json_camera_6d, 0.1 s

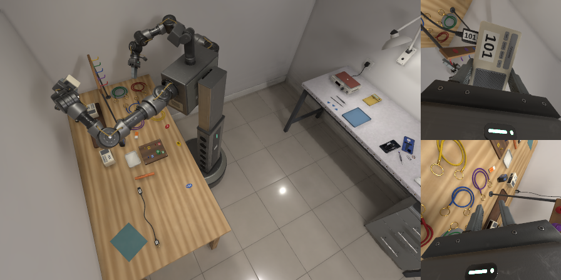R -567 -471 1689, -11 98 16, -5 16 -99, 35. L -784 -302 1258, -34 -53 78, -57 -54 -62, 70. Base. Camera 1450, 3 -55 -83
{"right": {"position": [-0.567, -0.471, 1.689], "rotation": [0.993, 0.116, -0.028, -0.046, 0.156, -0.987], "gripper": 0.035}, "left": {"position": [-0.784, -0.302, 1.258], "rotation": [-0.746, 0.656, 0.116, -0.572, -0.542, -0.615], "gripper": 0.070}, "base": [0.000, 0.000, 0.000]}

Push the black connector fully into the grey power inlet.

{"right": {"position": [-0.566, -0.471, 1.689], "rotation": [0.993, 0.117, -0.027, -0.045, 0.156, -0.987], "gripper": 0.035}, "left": {"position": [-0.782, -0.302, 1.256], "rotation": [-0.747, 0.654, 0.115, -0.569, -0.542, -0.618], "gripper": 0.060}, "base": [0.040, 0.000, -0.027]}
